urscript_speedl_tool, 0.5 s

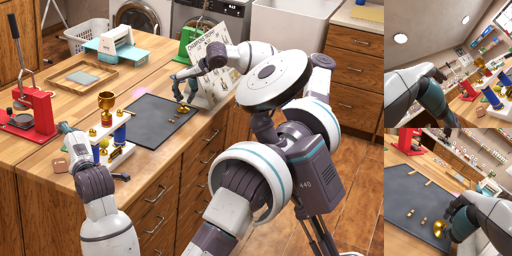R 50 1008 1968, 0 100 0, -89 0 45, 23, tips 22 36 153, 34 80 155, 9 79 155. L -286 858 1271, -38 66 65, 33 75 -57, 119, tips 21 14 152, 30 -130 154, 6 -130 154. Base. Camera 1081, 4 51 86, 100 -8 0

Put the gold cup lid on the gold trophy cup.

speedl(in_tool([-0.001, 0.001, 0.052, 0.00, 0.00, -0.02]), a=5) # right
rq_move(211) # right
set_thumb([0.000, 0.005, 0.000]) # right
set_index([0.000, -0.004, 0.000]) # right
set_middle([0.000, -0.004, 0.000]) # right
speedl(in_tool([0.000, 0.000, 0.000, 0.00, 0.00, 0.00]), a=5) # left
rq_move(0) # left
set_thumb([0.000, 0.000, 0.000]) # left
set_index([0.000, 0.000, 0.000]) # left
set_middle([0.000, 0.000, 0.000]) # left
set_base([0.000, 0.000, 0.000])
